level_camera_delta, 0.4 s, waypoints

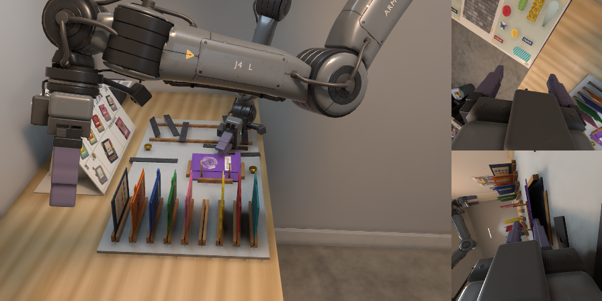R 7 627 1135, -36 24 -90, 0 97 26, 29. L -201 319 472, -11 93 -36, -30 31 90, 94. Base. Camera 1496, 2 48 88, 100 -4 0

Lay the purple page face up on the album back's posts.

R501493512502500500500 B500500500
